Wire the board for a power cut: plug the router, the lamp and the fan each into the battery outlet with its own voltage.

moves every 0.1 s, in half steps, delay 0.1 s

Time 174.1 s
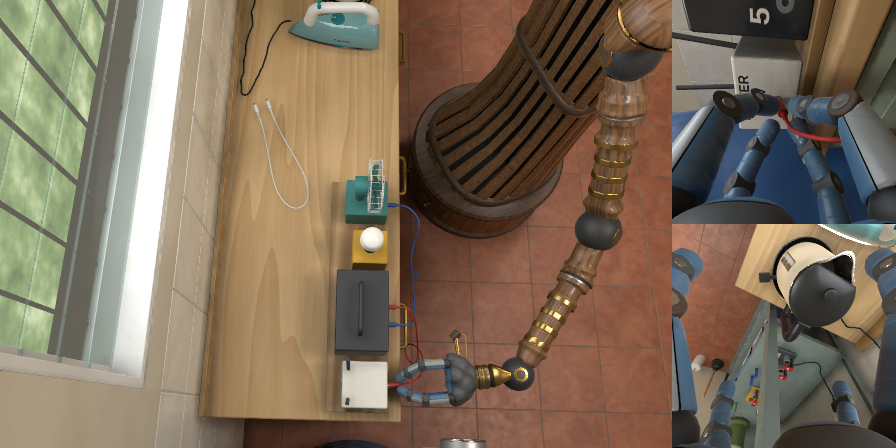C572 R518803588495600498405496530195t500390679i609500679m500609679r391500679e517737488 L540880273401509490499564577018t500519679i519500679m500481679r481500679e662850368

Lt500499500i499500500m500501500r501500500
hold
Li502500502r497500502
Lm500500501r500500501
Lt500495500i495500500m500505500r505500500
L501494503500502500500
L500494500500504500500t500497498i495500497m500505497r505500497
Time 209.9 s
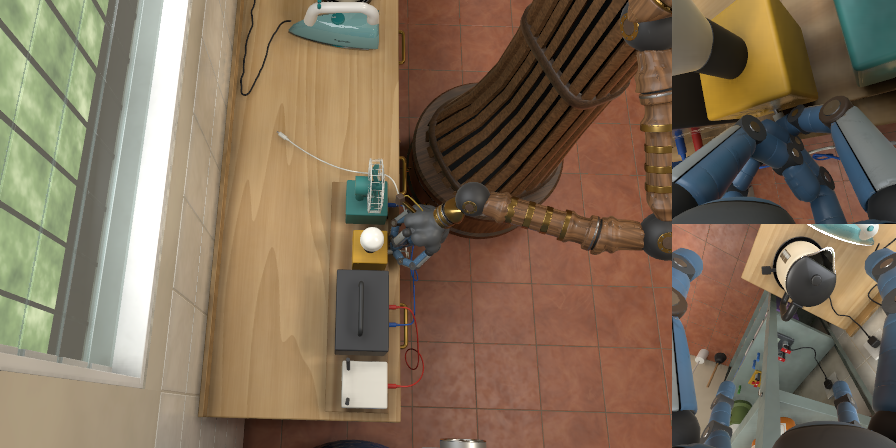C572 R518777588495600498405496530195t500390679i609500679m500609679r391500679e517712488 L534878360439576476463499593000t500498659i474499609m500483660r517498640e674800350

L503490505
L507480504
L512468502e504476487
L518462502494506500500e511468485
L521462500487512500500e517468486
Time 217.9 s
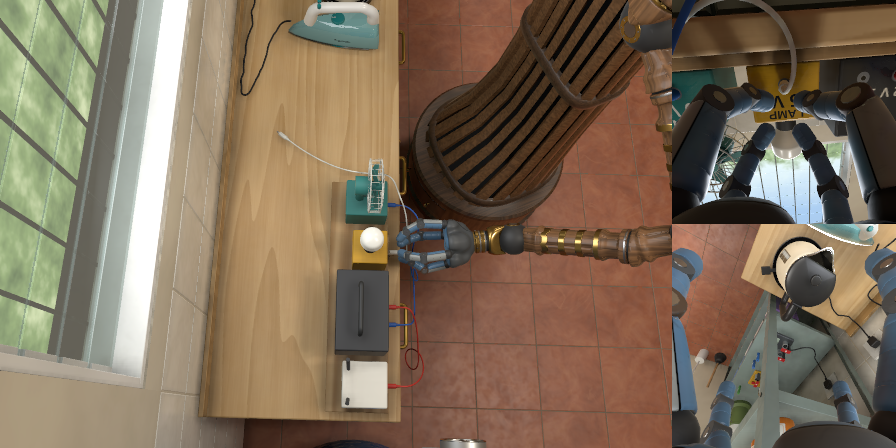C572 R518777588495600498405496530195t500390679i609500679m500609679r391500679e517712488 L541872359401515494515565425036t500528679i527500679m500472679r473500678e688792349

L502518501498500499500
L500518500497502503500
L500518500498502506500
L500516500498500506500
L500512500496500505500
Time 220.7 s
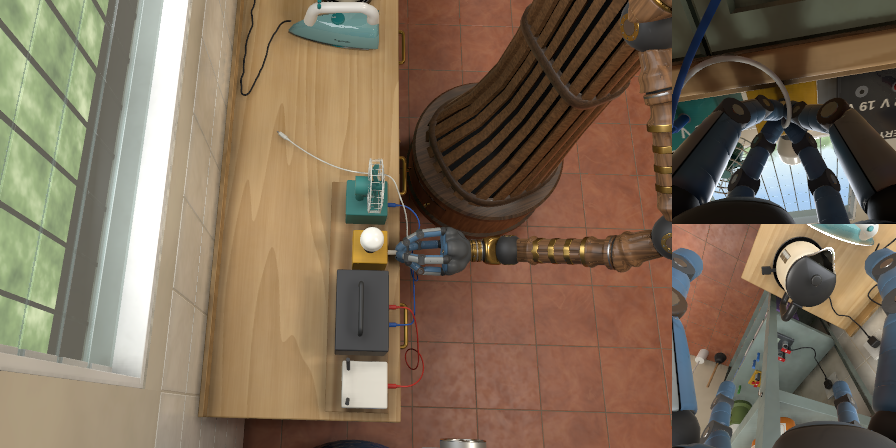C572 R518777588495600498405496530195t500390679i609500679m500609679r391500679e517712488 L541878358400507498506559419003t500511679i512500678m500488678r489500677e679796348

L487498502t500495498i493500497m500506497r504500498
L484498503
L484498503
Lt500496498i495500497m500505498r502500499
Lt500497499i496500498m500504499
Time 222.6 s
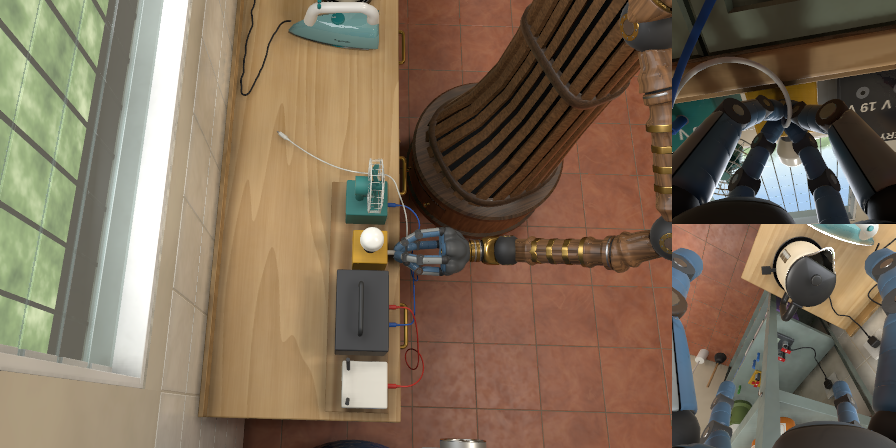C572 R518777588495600498405496530195t500390679i609500679m500609679r391500679e517712488 L540878358400507498506559419004t500511679i512500679m500488679r488500678e679796348

L499498502t500513501i514500501m501486501r486500501
Lt500511500i511500501m500488501
Lt500505499
hold
Li502501500m500499500
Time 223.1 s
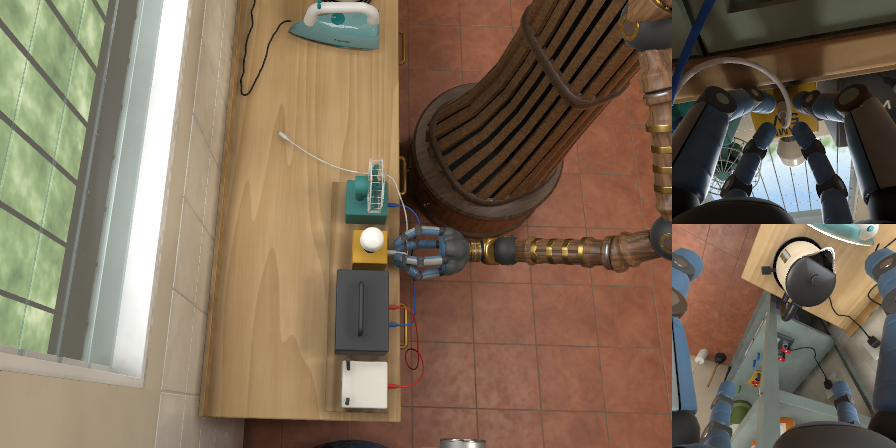C572 R518777588495600498405496530195t500390679i609500679m500609679r391500679e517712488 L540878358400507498506559419034t500527679i525500678m500473679r474500679e678796348

hold
L501496503i502501501
L501494503
L501492503
L501486503
L500480500
L500472500e509490497
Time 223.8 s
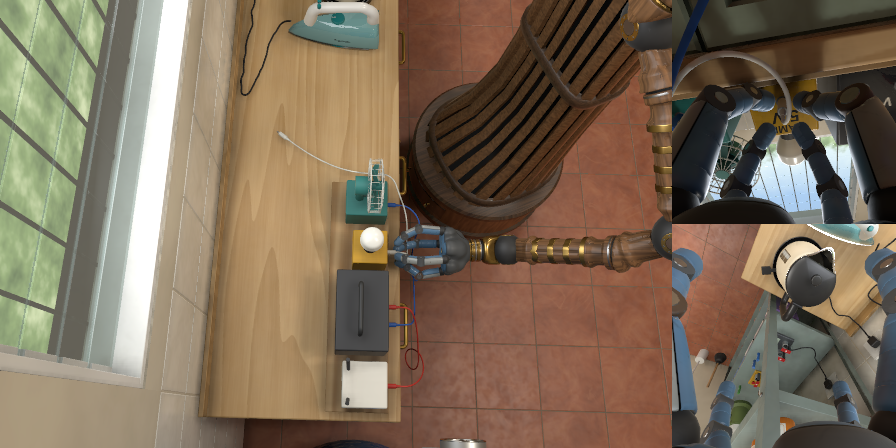C572 R518777588495600498405496530195t500390679i609500679m500609679r391500679e517712488 L540877358400507498506559419034t500527679i527500679m500473679r474500679e679795348

L503462499e516484497
L504450499502500501500e518472491
L511440504508502501500e517458485
L520434510516504501500i500499500e521446481
L527434521525508500500e519436479
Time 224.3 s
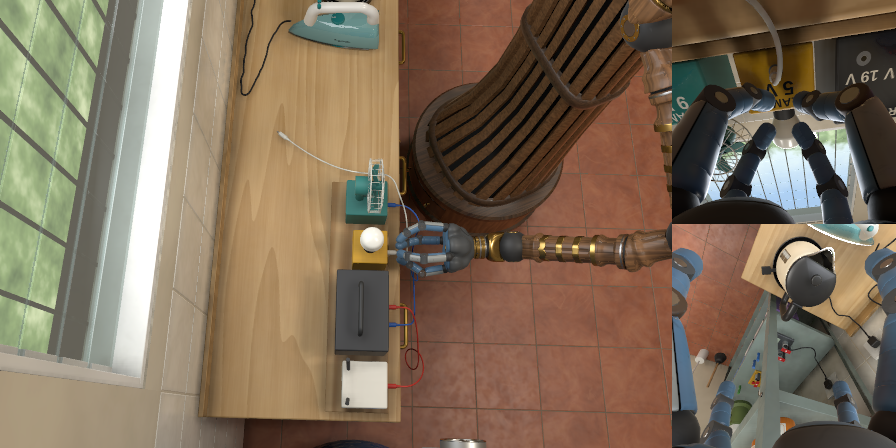C572 R518777588495600498405496530195t500390679i609500679m500609679r391500679e517712488 L541866357400507498506561421034t500527679i527501679m500473679r474500679e684788346

L530438531530508497500
L533442536533508496500
L534448540535508496500
L531456541535508496500
L528462538533508496500
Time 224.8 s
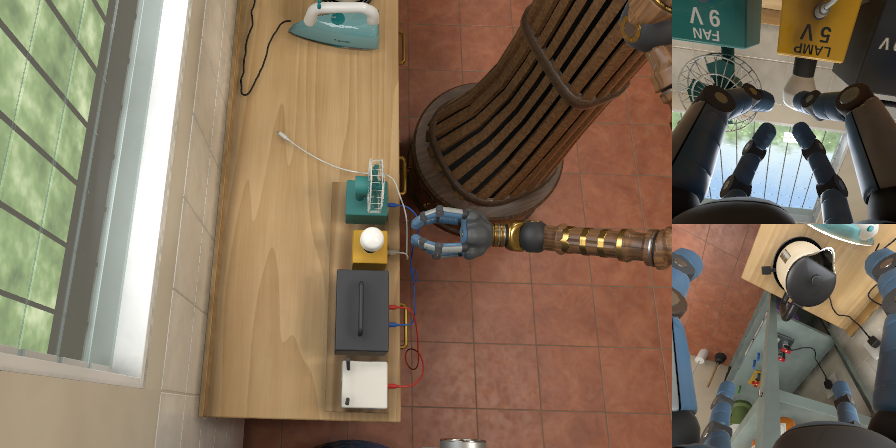C572 R518777588495600498405496530195t500390679i609500679m500609679r391500679e517712488 L549850365401510506505581442034t500527679i527500679m500473679r474500679e691770341

L523468533533508494500
L517478524529508494500e489460488
L508490513e494482494
Le494500498
hold
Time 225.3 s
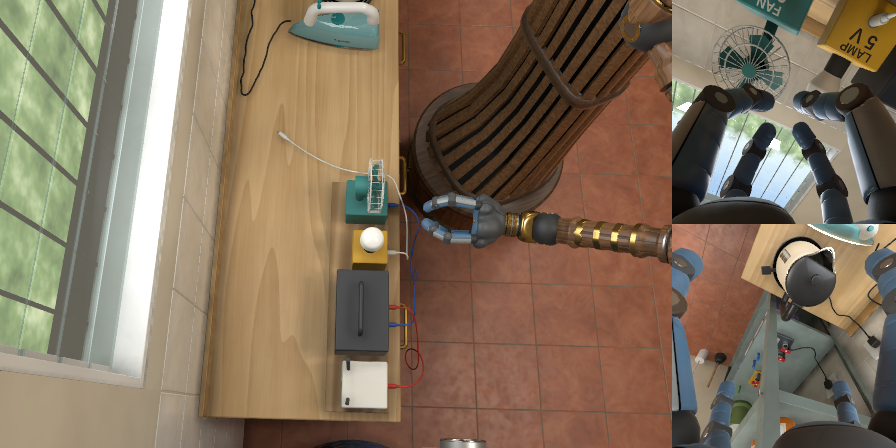C572 R518777588495600498405496530195t500390679i609500679m500609679r391500679e517712488 L554843373402512514506593464034t500527679i527500679m500473679r474500679e691759339

L499498502500500500500
hold
hold
Lt500502501i503500501m500498501r496500501
Lt500519506i520500507m500481506r483500506
Lt500545508i562500506m500452507r437500506
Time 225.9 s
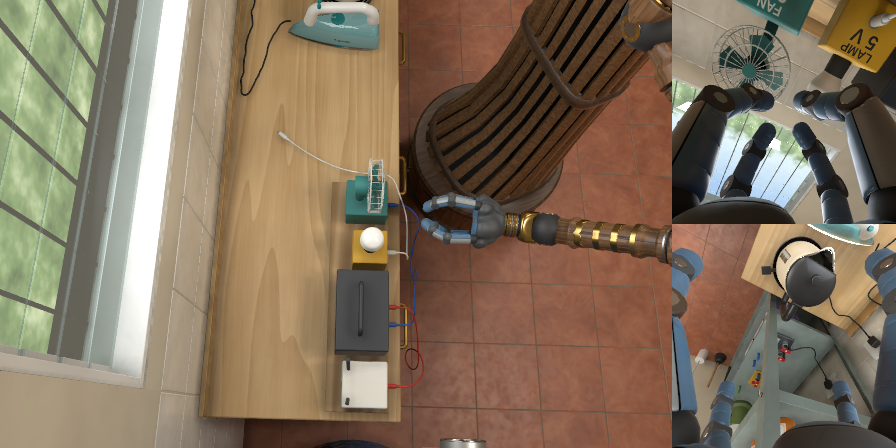C572 R518777588495600498405496530195t500390679i609500679m500609679r391500679e517712488 L554844373402512515506593464037t500529680i529500680m500472680r471500680e691759339

Lt500559503i600500486m500436502r399500487
Lt500558495i594500471m500438494r405500472
Lt500538492m500460492
Lt500520494i522500484r478500484
Lt500508497i507500494r491500493
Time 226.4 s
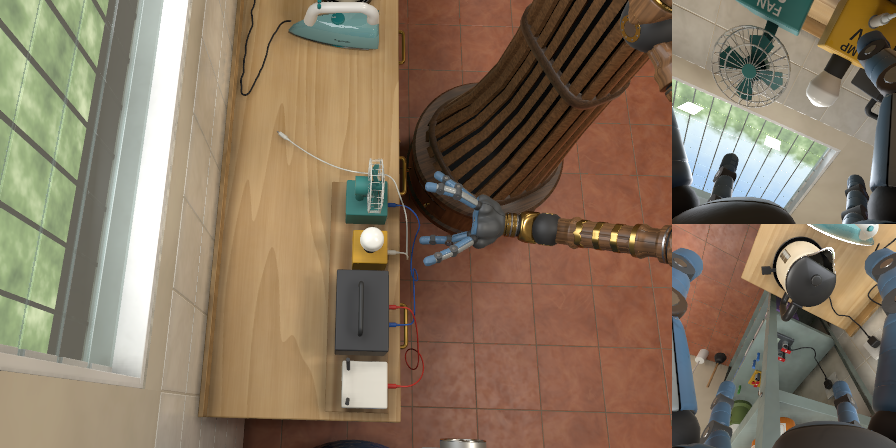C572 R518777588495600498405496530195t500390679i609500679m500609679r391500679e517712488 L554844373402512515506593464193t500606680i642500661m500394680r359500662e691759339

hold
hold
L500498521514504496500t500488500m500506500e492500498
L499498542526508491500t500486500m500511500e489500496
L499498563530508491500t500488500m500512500e494508498
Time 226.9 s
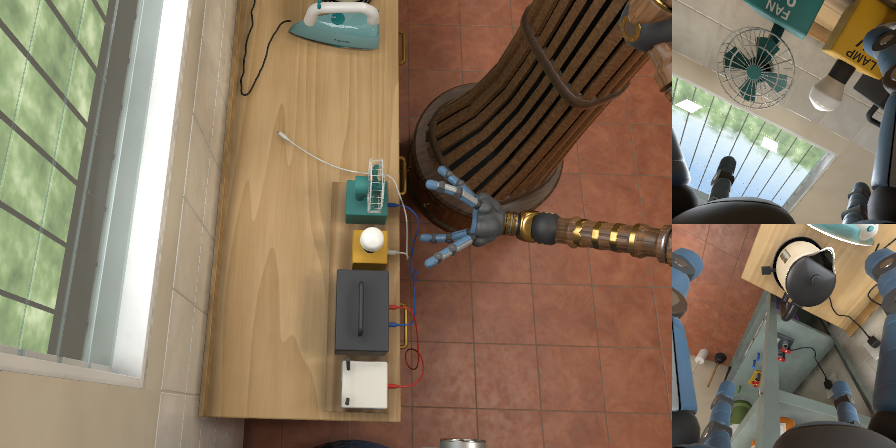C572 R518777588495600498405496530195t500390679i609500679m500609679r391500679e517712488 L554844376402513518507595471189t500603679i646500658m500395679r353500657e690759339

L501500578531506489500t500493500m500511500e499522504
L501500589531506489500t500495500m500511500e500530506
L502500593529506488500t500496500m500511500e505538510
L500502592530506486500t500494500m500511500e503542511
L501502590530506486500t500493500m500511500e497540510
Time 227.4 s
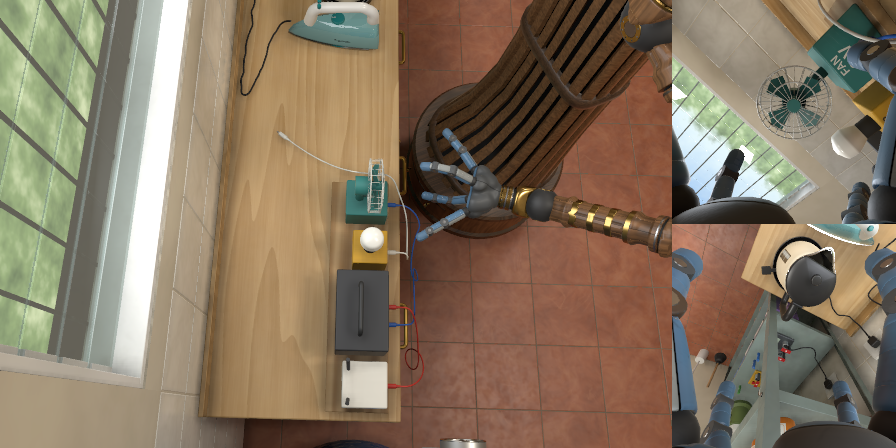C572 R518777588495600498405496530195t500390679i609500679m500609679r391500679e517712488 L554844398405517527517599499159t500592679i646500658m500413679r354500657e692766341

L501500590530506486500t500492500m500511500e496542511
L499500590528506486500t500492500m500511500e496546513
L494502591528506486500t500492500m500512500e491554516
L489504593528506484500t500492500m500512500e483558515
L482504591526506483500t500492500m500512500e460552506
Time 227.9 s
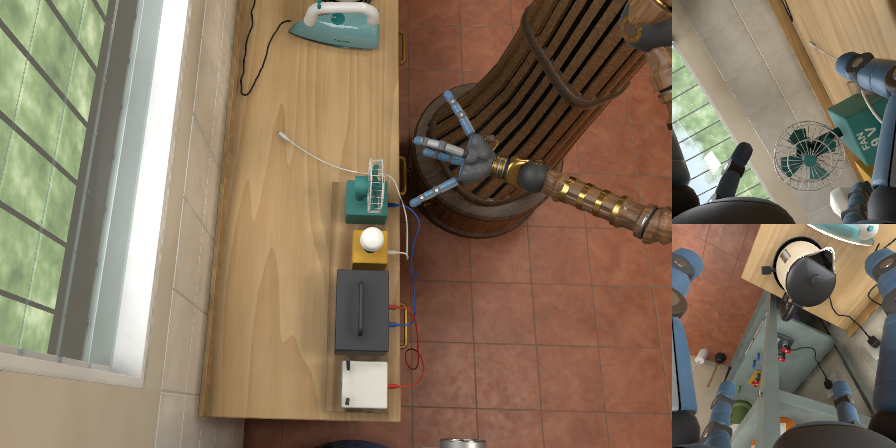C572 R518777588495600498405496530195t500390679i609500679m500609679r391500679e517712488 L553846422409520536530592526129t500579679i646500658m500431679r354500657e692780345

L477504587526506483500t500492500m500512500e429536492
L466504581527506481500t500491500m500512500e401522481
L457502577525504481500t500489500m500512500e385514478
L453500563519498479500t500488500m500513498e377504478
L453498548514494477500t500488500m500513493e376492482
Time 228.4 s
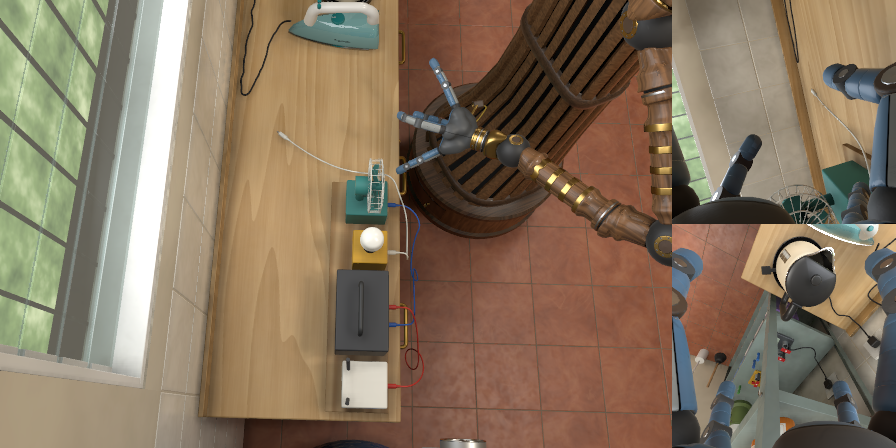C572 R518777588495600498405496530195t500390679i609500679m500609679r391500679e517712487 L543847445414525545546576546095t500564679i646500658m500449679r354500657e672790343

L447498542510492474500t500488500m500512489e376488488
L436498536511490472500t500487499m500511487
L428498530512488470500t500487494m500511491
L422498521512486470500t500488489m500511495
L420496515512486470500t500490487m500510498e364448512
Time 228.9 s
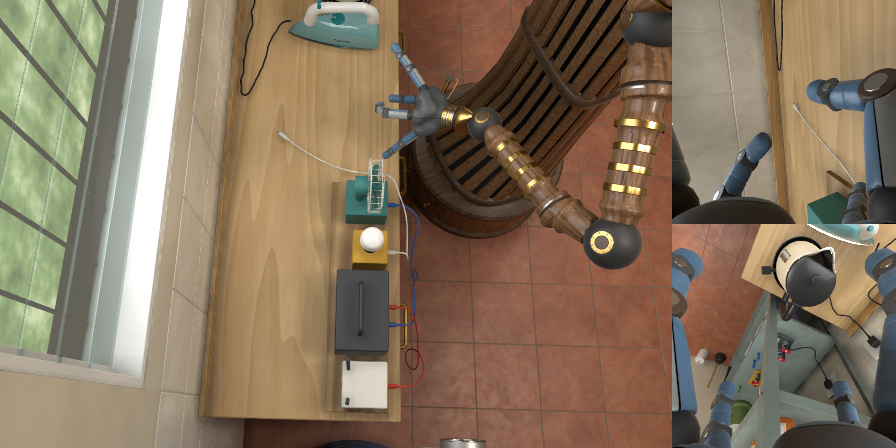C572 R518777588495600498405496530195t500390679i609500679m500609679r391500679e517712488 L525847454419541542558556559054t500542675i646500658m500468664r354500657e638786341

L420498508512484470500t500489490m500506499e374440515
L421498504512484470500t500490495m500505500
L420498500511482472500t500493498
L422498496509482471500t500495500e403436528
L421500492509482471500t500496500e404426532
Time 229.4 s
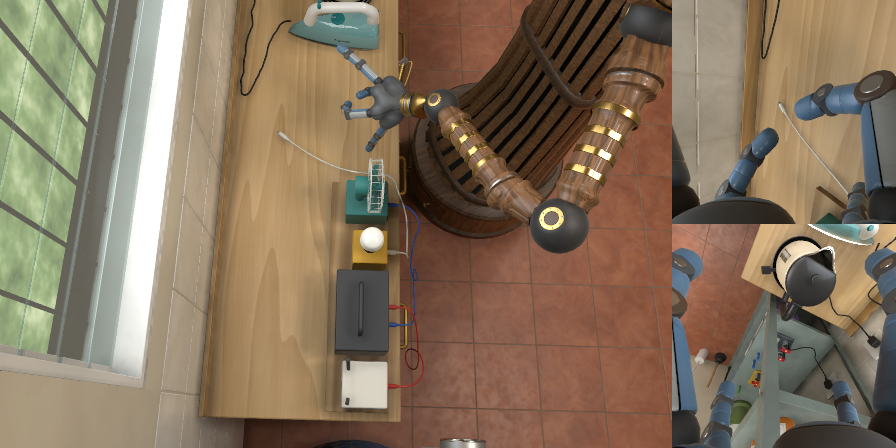C572 R518777589495600498405496530195t500390679i609500679m500609679r391500679e517712488 L503848454427558536560531574030t500527663i646500658m500478663r354500657e606772345

L425500491508480473500t500496500e416432534
L435498492508480473500t500498499m500502499e435456534
L447496494508478473500t500497498i498500502m500505497r502500502e449468530
L460498494508478473500t500499499i500501500m500501499r501500500e450466532
L474498496506484481500t500498499i498500502m500503498r502500501e461464525
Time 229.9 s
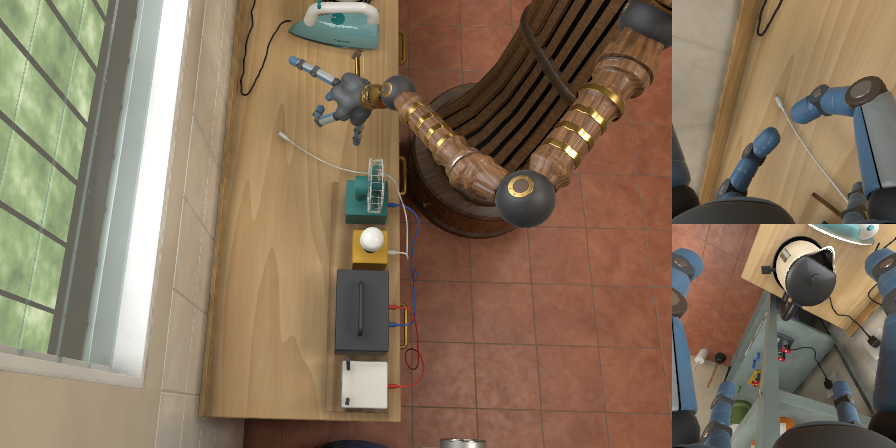C572 R518777589495600498405496530195t500390679i609500679m500609679r391500679e517712488 L485849452438573529550508586022t500522662i645500658m500481661r354500658e586758353

L490498499503492490500t500499501i501500499m500498501r498500498e479480514
L500498500e492494506
Lr495500496e497502503
Lr495500496
Lm500499501r498500498
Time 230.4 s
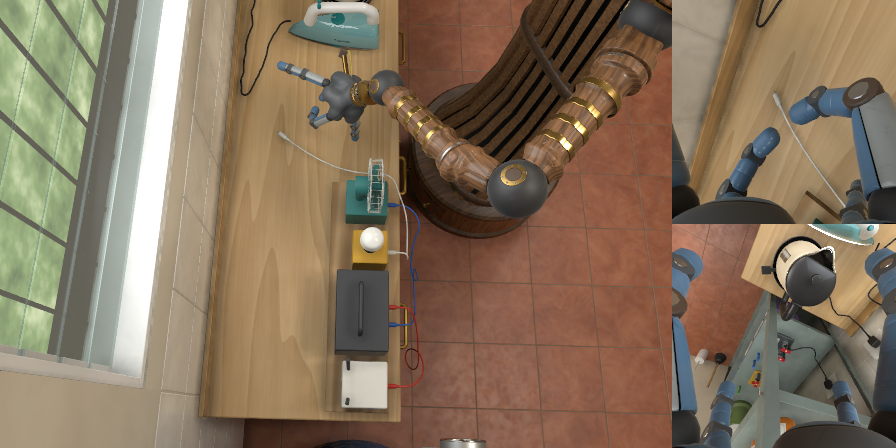C572 R518777589495600498405496530195t500390679i609500679m500609679r391500679e517711488 L482849452441576527545503589022t500521663i646500658m500480662r355500659e581753356

hold
Lr499500499
L503500499r497500497
hold
hold
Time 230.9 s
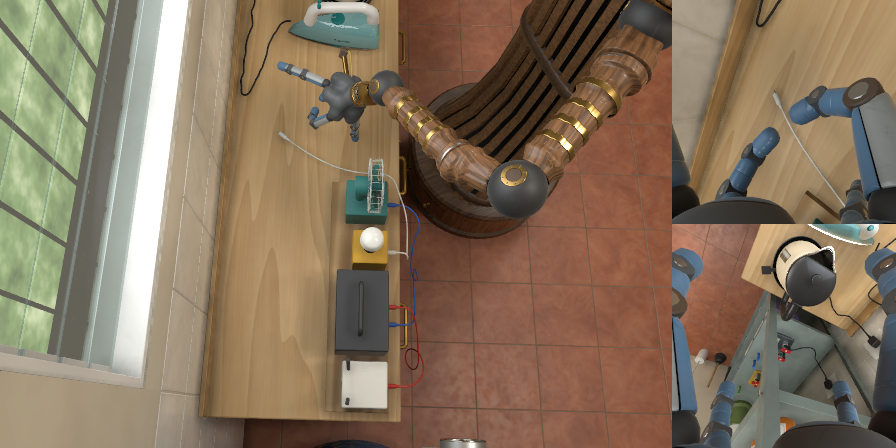C572 R518778589495600498405496530195t500390679i609500679m500609679r391500679e517711488 L482849451441576527545503589023t500521663i646500658m500479663r356500660e581754356

hold
Li502500498r496500496
Li488500509r497500497
hold
Li488500509
Li487500508
Li487500508
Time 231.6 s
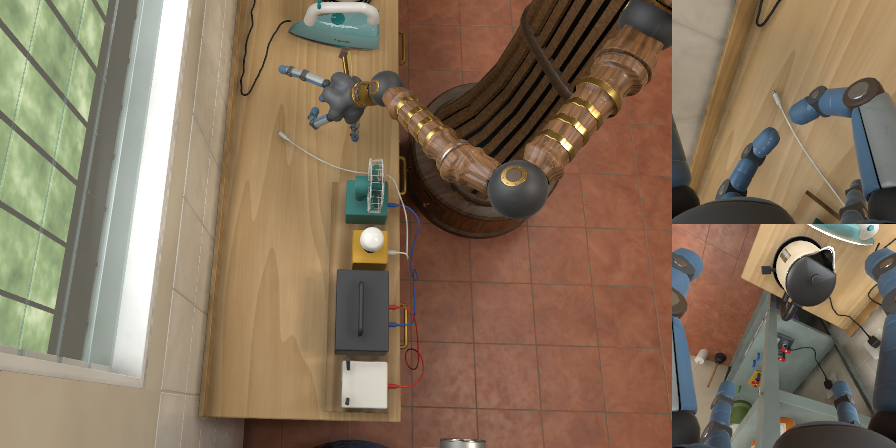C572 R518777589495600498405496530195t500390679i609500679m500609679r391500679e517711488 L482849451441576527545503589023t500521663i635500666m500479663r357500660e582754356

Li487500507
Li487500507
Li486500506
Li486500506
Li486500505
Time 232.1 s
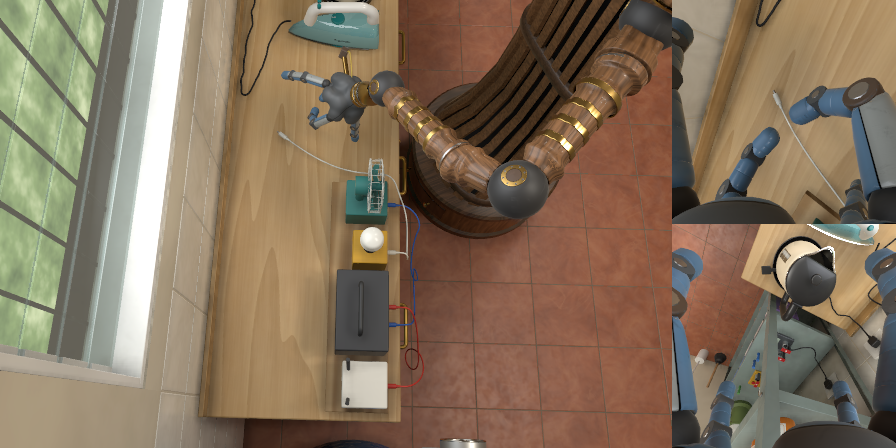C572 R518777589495600498405496530195t500390679i609500679m500609679r391500679e517711488 L482849451441576527545503589023t500521663i614500677m500479663r357500660e582754356

Li486500504
Li486500504r495500496
Li486500503r497500498
Li486500503r512500509
Li485500502r512500510
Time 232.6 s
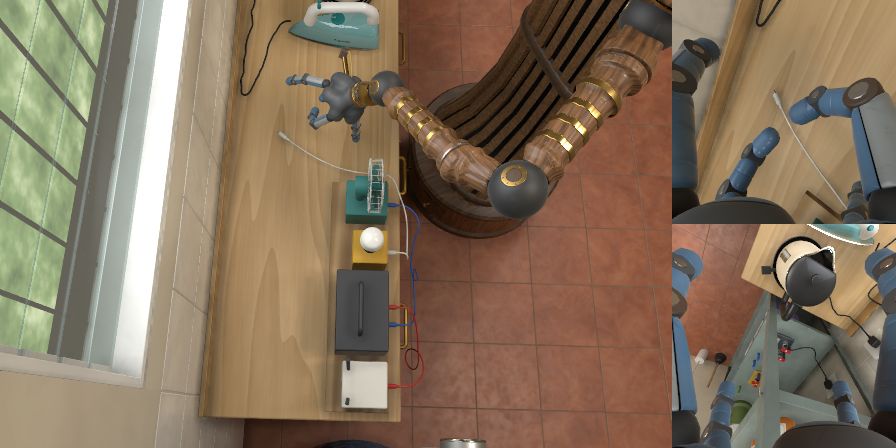C572 R518777589495600498405496530195t500390679i609500679m500609679r391500679e517711488 L482849451441576527545503589023t500521663i593500684m500479663r354500657e582754356

Li485500502r512500509
Li485500501r513500508
Li485500500r513500508
Li485500500r513500507
Li486500499r514500506
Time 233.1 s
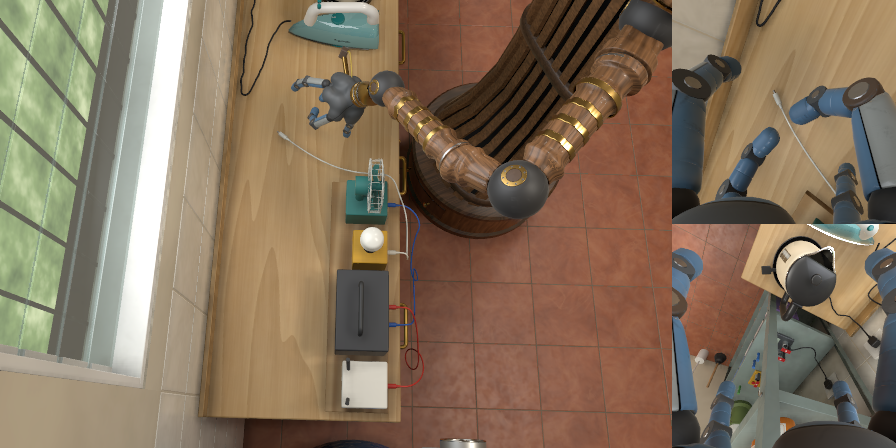C572 R518777589495600498405496530195t500390679i609500679m500609679r391500679e517711488 L482849451441576527545503589023t500521663i570500687m500479663r381500677e582754356

Li486500499r514500506
Li486500498r514500505
Li486500497r514500504
Li486500497r514500504
L503500499i486500496r515500503
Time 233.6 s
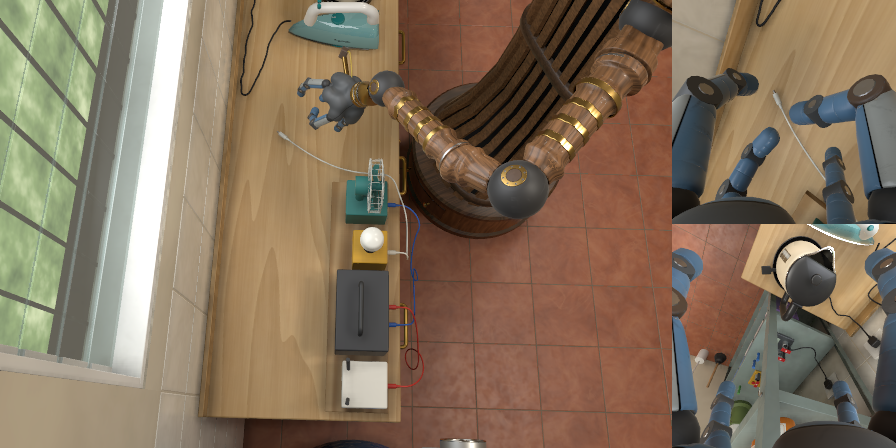C572 R518777589495600498405496530195t500390679i609500679m500609679r391500679e517711488 L482849451441576527545503589022t500521663i548500684m500479663r409500688e582754356

L501504498i487500496r515500502
L497510497i487500495r515500502
L492514498i487500495r515500501
L490516497500498500500i487500494r515500500
L490518497i488500494r515500500
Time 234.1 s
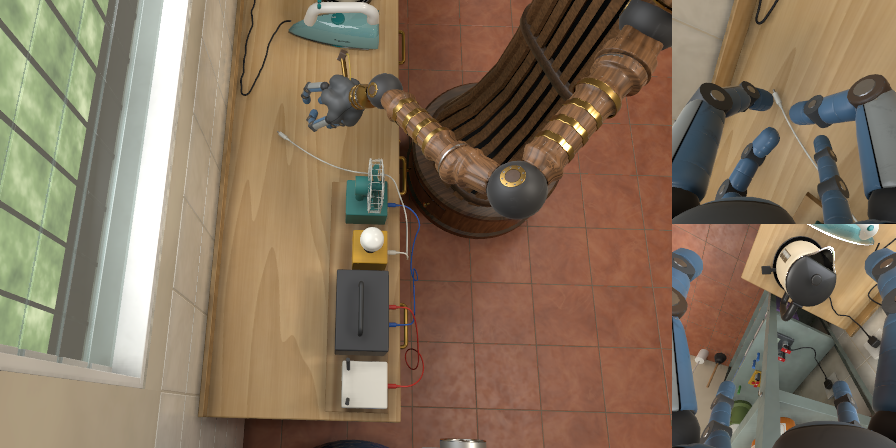C572 R518777589495600498405496530195t500390679i609500679m500609679r391500679e517711488 L481851450441576527545503589022t500521663i527500678m500479663r432500692e581755357

L491518495i488500493r515500499
L489520494501498498500i488500493r515500499e488506511
L487522494i489500493r515500498e488506511
L487522494i489500492r515500497e488510513
L487522494502498501500i489500492r515500497e490512512
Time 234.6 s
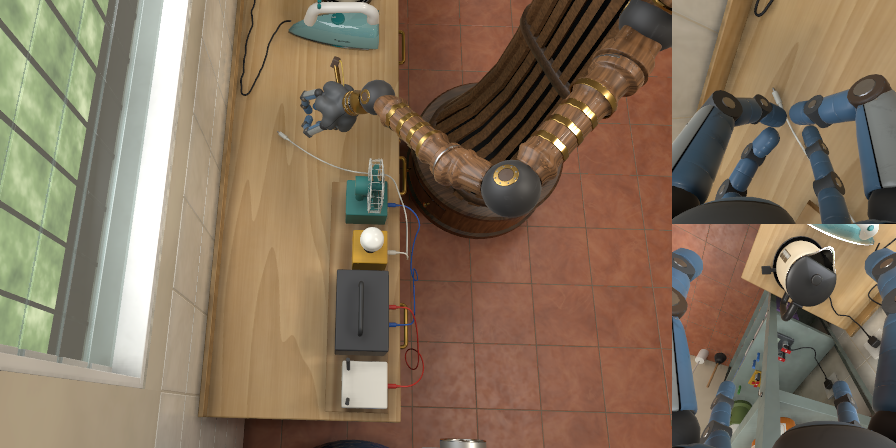C572 R518777589495600498405496530195t500390679i609500679m500609679r391500679e517712488 L478857449442577526544502590022t500521663i508500668m500479663r456500691e580758359

L487524494i490500491r515500496e493514510
L490524493i490500491r514500496e489516513
L489522494500498500500i491500491r514500495e489516513
L487522494501498498500i491500490r514500495e493514510
L489520494i492500490r514500494e493512510
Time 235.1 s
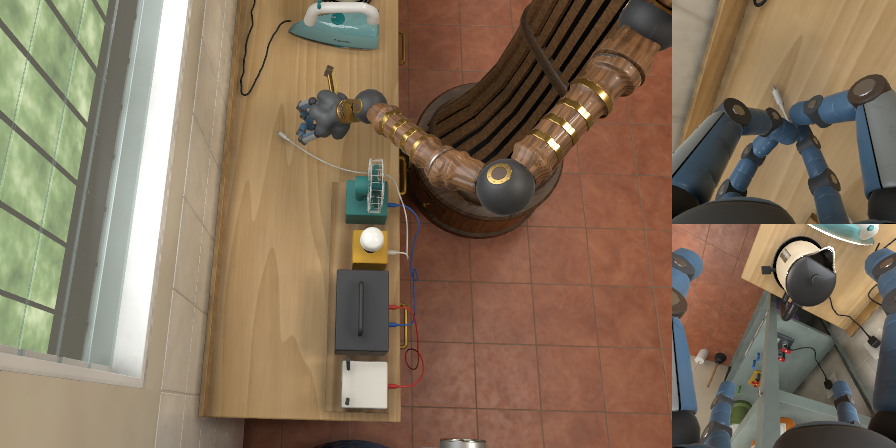C572 R518777589495600498405496530195t500390679i609500679m500609679r391500679e517712488 L474864447442577526542502591022t500521663i493500654m500479663r478500685e578762361

L489520494i492500490r513500494e489514513
L491518495500498500500i493500490r513500493e493510510
L493516496i493500490r513500493e490508512
L493514496i493500489r513500493
L495512496i493500489r513500493
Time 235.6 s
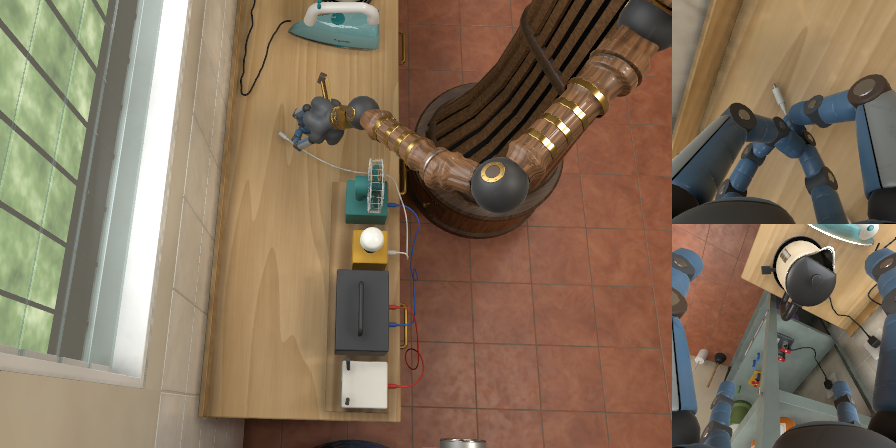C572 R518777589495600498405496530195t500390679i609500679m500609679r391500679e517712488 L470870445442577526542501591022t500521663i485500643m500479663r490500680e576765363

L498506499i493500489r513500493
Li494500489r513500493
Li494500489r513500492
Li494500489
Li495500489r512500492
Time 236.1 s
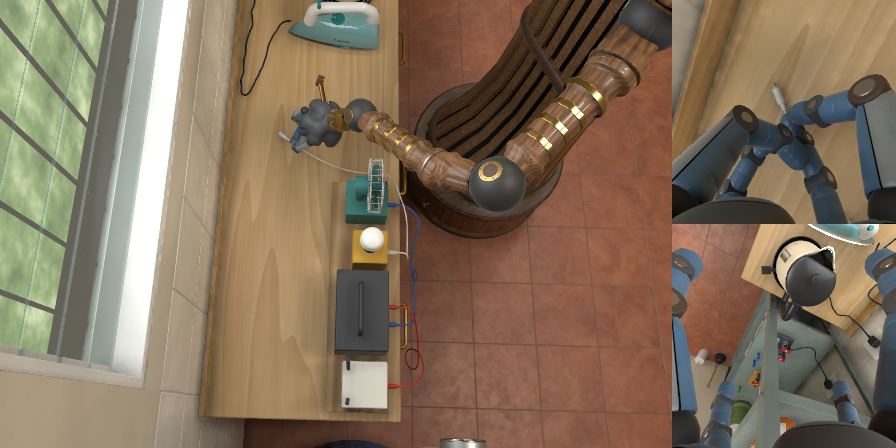C572 R518777589495600498405496530195t500390679i609500679m500609679r391500679e517712488 L469872445442577526541501591022t500521663i481500632m500479663r494500678e576766364

Li495500489r512500492e482476511
Li496500489r512500492e472456516
Li497500492r511500492e471452518
Lr509500492e470456522
Lr508500493e475458519
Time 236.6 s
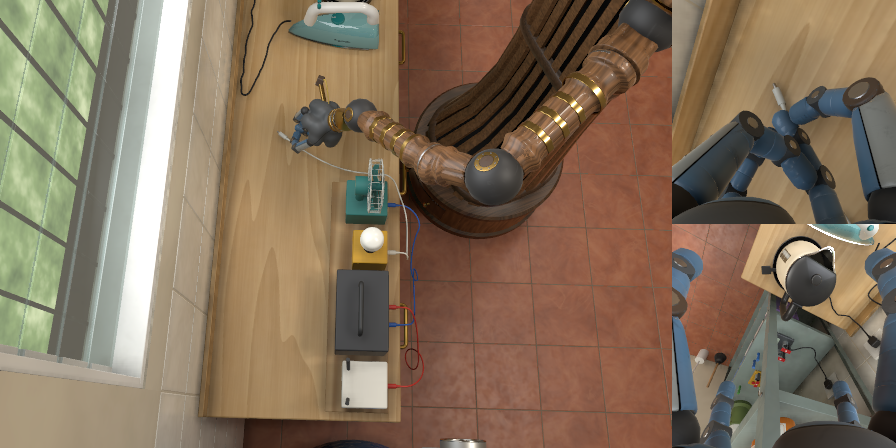C572 R518777589495600498405496530195t500390679i609500679m500609679r391500679e517711488 L469872445442577526541501591023t500521663i476500617m500479663r505500670e572760366

Lr507500493
Lr507500493
Lr507500493
Lr507500493
Lr507500493
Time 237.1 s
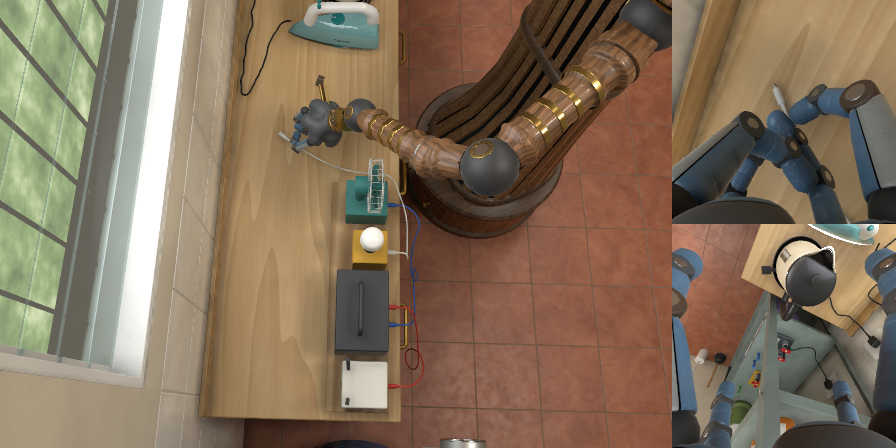C572 R518777589495600498405496530195t500390679i609500679m500609679r391500679e517711488 L469872445442577526541501591023t500521663i476500615m500479663r511500662e570755368

Lr506500493
L488514498r506500493e492518512
L470532497501498498500r506500493e489544522
L461544496r506500493e492560525
L461544496r506500493e497562524
L472540502r506500493e494550525
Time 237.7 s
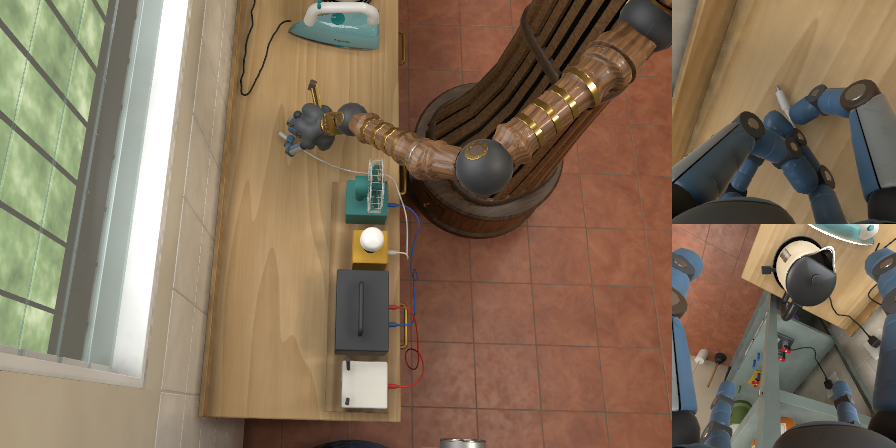C572 R518777589495600498405496530195t500390679i609500679m500609679r391500679e517711488 L463878444443578526541500591022t500521663i476500614m500479663r515500656e568762371

L483534507r506500493e489536528
L491526510r505500493e490526524
L496520505r505500493e492520518
L499514504r505500492e493512515
L501508503r506500492e494506511
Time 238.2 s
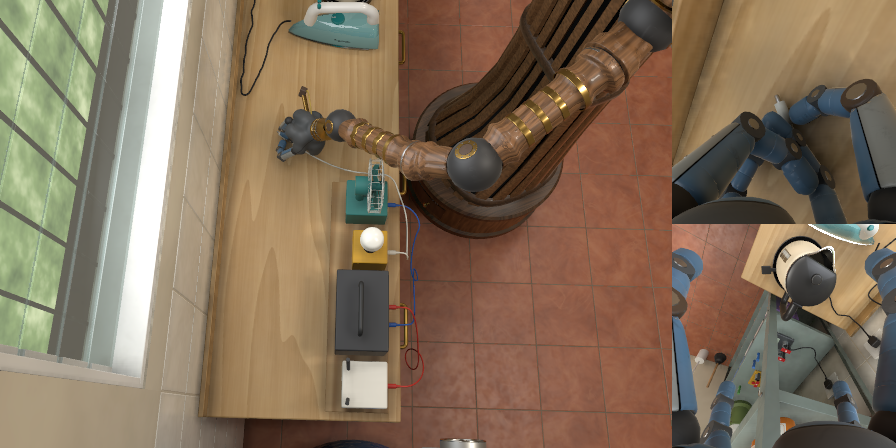C572 R518778589495600498405496530195t500390679i609500679m500609679r391500679e517712488 L458887445443578526541500591022t500521663i476500614m500479663r516500652e567772376

Lr506500492
Lr506500492
L502500501r506500492
Lr506500492
Lt500501501r506500491
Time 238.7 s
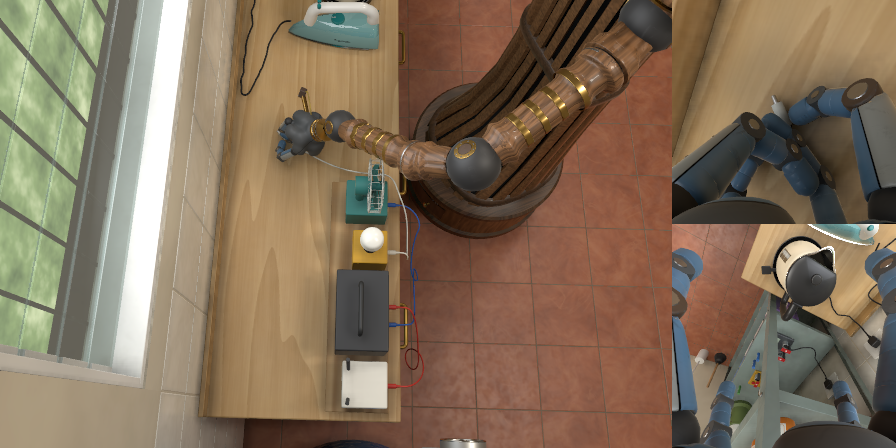C572 R518777589495600498405496530195t500390679i609500679m500609679r391500679e517712488 L458888445443578525541500591022t500521662i476500613m500479662r517500648e566772377

hold
L504498501r506500491
L504496501
Lr506500491
Lr506500491
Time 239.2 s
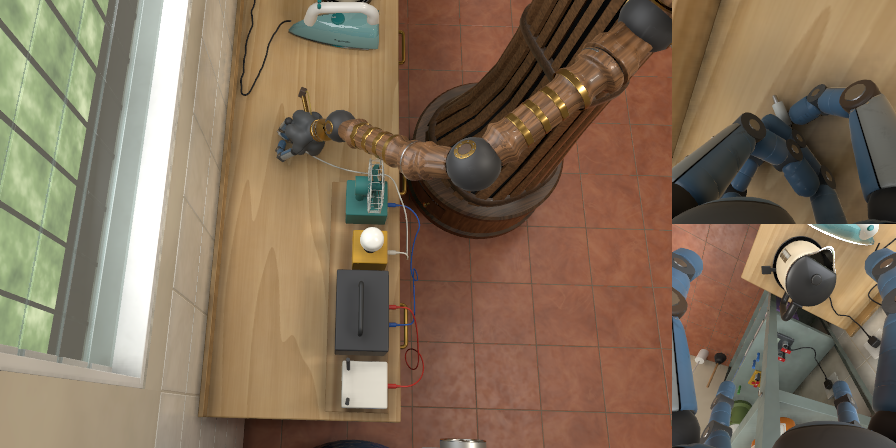C572 R518778589495600498405496530195t500390679i609500679m500609679r391500679e517712488 L458888446443578525541500591023t500521663i475500612m500479663r517500646e566772377

Lr506500491
Lr506500490
L502498501
Lr507500490
Lr507500490
L502498501
hold
Lr507500490
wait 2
Lt500493504m500506500
Lt500493505
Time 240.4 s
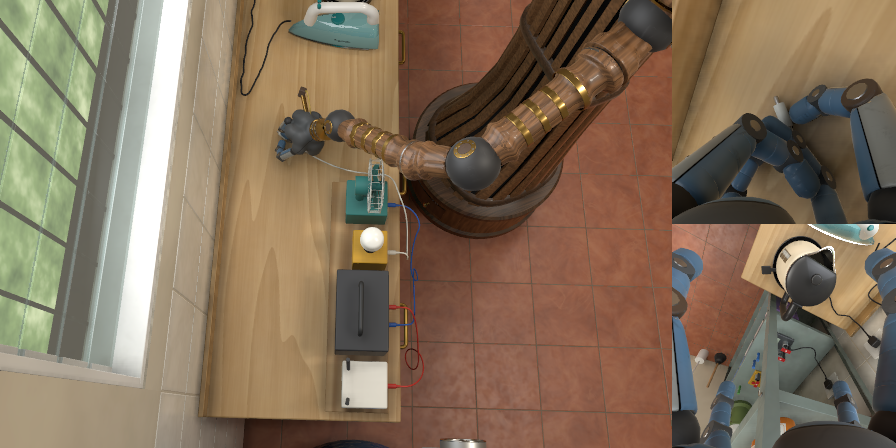C572 R518778589495600498405496530195t500390679i609500679m500609679r391500679e517712488 L457888446443578525541500591022t500521663i475500612m500479663r517500644e566772377

Lt500486495m500510492
Lt500483489m500510492
Lt500483488m500510492
Lt500484488m501510492
Lt500484488
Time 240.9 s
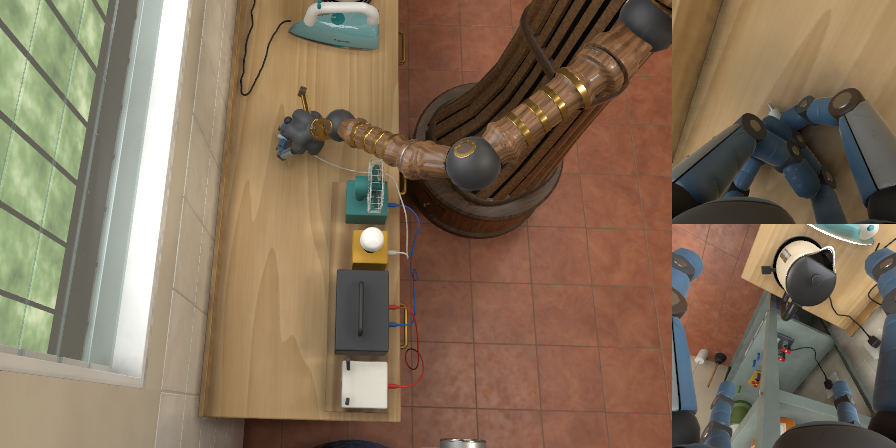C572 R518778589495600498405496530195t500390679i609500679m500609679r391500679e517712488 L457888446443578526541500591005t500508663i475500612m498483662r517500644e566772377

Lt500484488
Lt500484488
Lt500484487
hold
hold
L503498499
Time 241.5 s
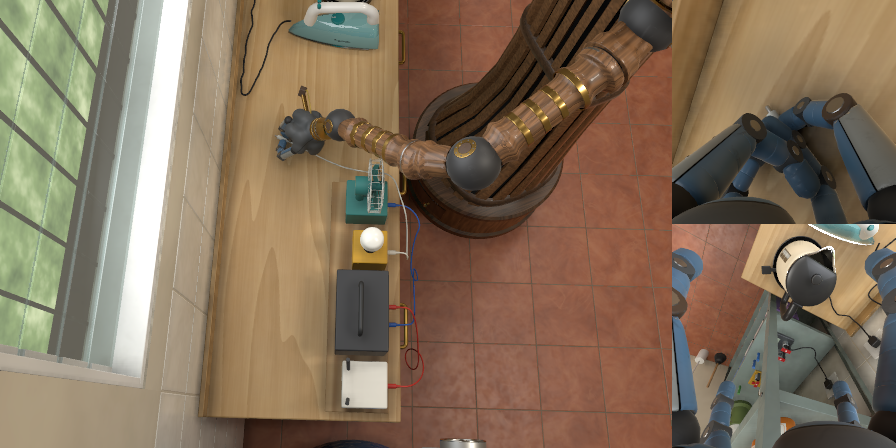C572 R518778589495600498405496530195t500390679i609500679m500609679r391500679e517712488 L457887446443578526541500591005t500505664i475500612m498480662r517500644e566772377

L503496499
L503490499
L504484499
L507480498
L508480496
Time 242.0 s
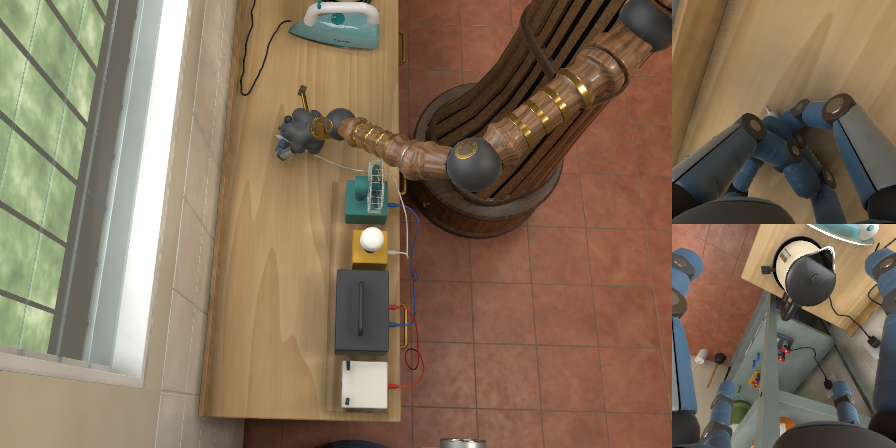C572 R518778589495600498405496530195t500390679i609500679m500609679r391500679e517712488 L458885446443578525541500591005t500504664i475500612m498479663r517500644e567771376

L508480494
L508480494e497484497
L508488496e496486501
Le494492505
hold
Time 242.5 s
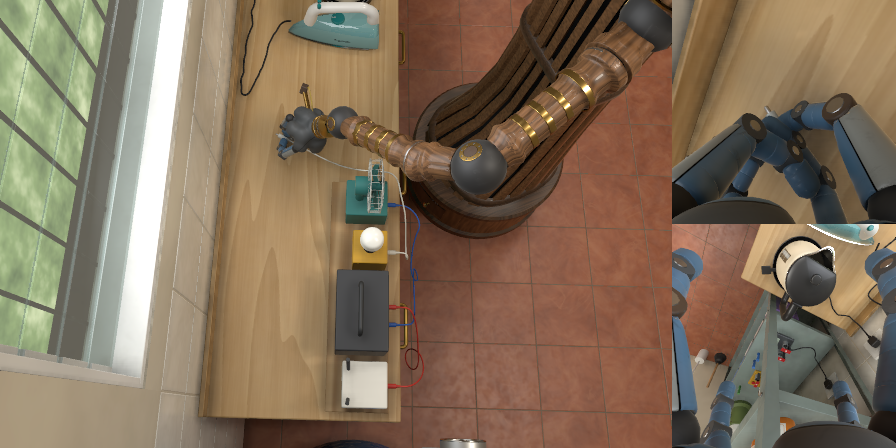C572 R518777589495600498405496530195t500390679i609500679m500609679r391500679e517711488 L459881444443578525541500591005t500503664i475500612m498479663r517500644e568767373

hold
hold
hold
hold
hold
L518492504
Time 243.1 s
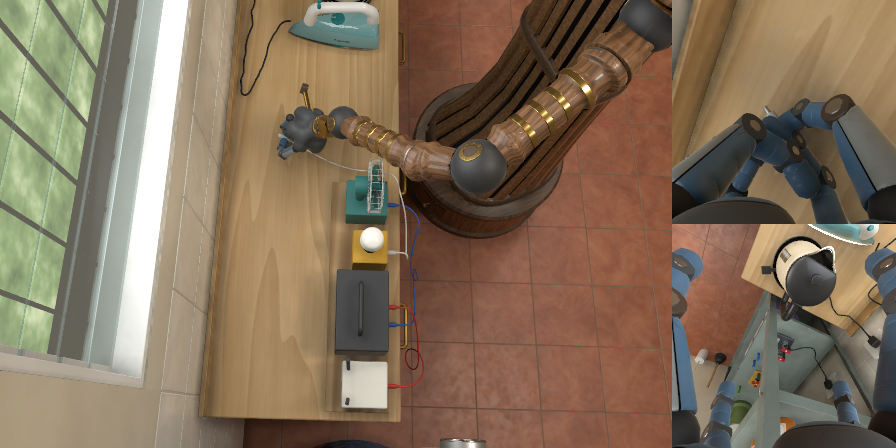C572 R518777589495600498405496530195t500390679i609500679m500609679r391500679e517711488 L459881444443578525541500591005t500503664i475500612m498479663r517500644e568767374

L533486508501498498500
L549484509499498496500e514496481
L560484510497500495500e522502476
L564486510497500495500e529516474
L567488508498498493500
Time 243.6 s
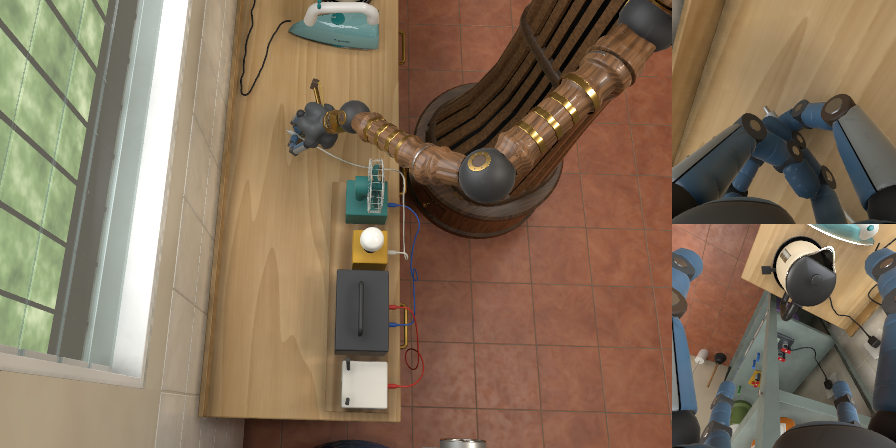C572 R518777589495600498405496530195t500390679i609500679m500609679r391500679e517711488 L469878446444579524540500592005t500503663i475500612m498478664r517500644e573768368

L570488505497498491500
L570490503497500491500e517488480
L569496501496500492500e519490479
L568498498498498493500e521496479
L561498498498498493500e527512481
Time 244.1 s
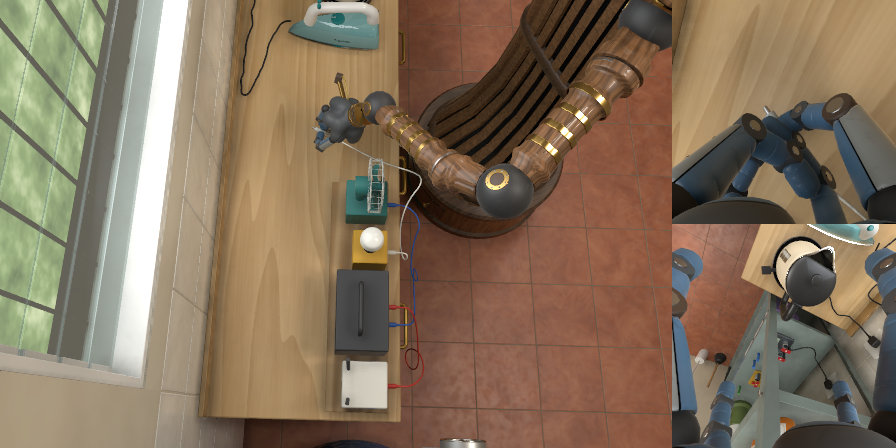C572 R518777589495600498405496530195t500390679i609500679m500609679r391500679e517712488 L487876448449584521539500592005t500503663i475500612m498478664r517500644e581769361

L554498496e535526482
L543500497499500497500e530522484
L532500500
L516500501
hold
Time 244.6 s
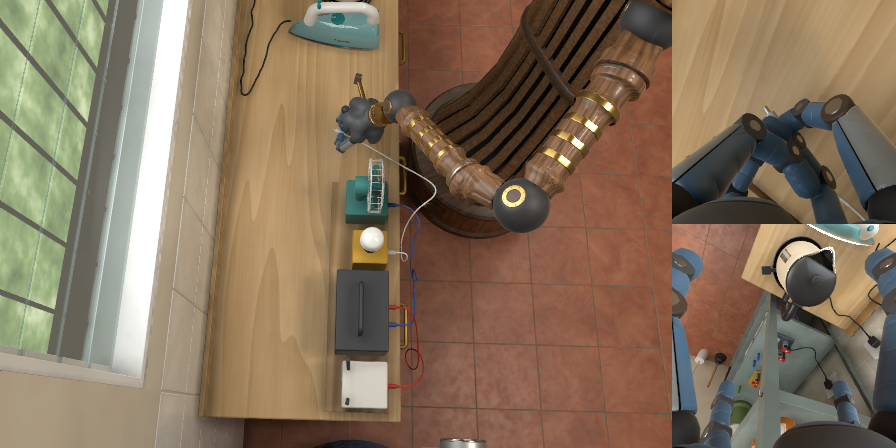C572 R518777589495600498405496530195t500390679i609500679m500609679r391500679e517712488 L500876447452585520538500592005t500503663i475500612m498478664r517500644e589773355

hold
L502498501
hold
hold
hold
